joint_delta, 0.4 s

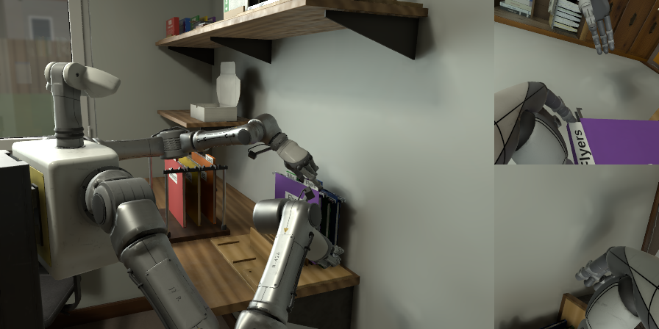R joints -2 54 27 130 -128 77 -37, 540 -405 213, 85 49 -17, 23 -66 -71, 104, tips 9 -10 133, 25 112 135, 7 113 135, -11 113 131. L joints 88 20 -60 84 75 -51 -35, 702 -225 287, 58 -21 -79, 28 96 -5, 54, tips 11 -2 134, 16 -97 135, 7 -48 71, -11 -44 63. Torso joints 741. Base. Camera -285 -1010 619, 66 72 -22, 74 -67 2

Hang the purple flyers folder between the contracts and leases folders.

R499499499500499498500500i500500500r500500500 L568504534461565454478485t502468498i502530497m500499497r500499498 T501 B500500500
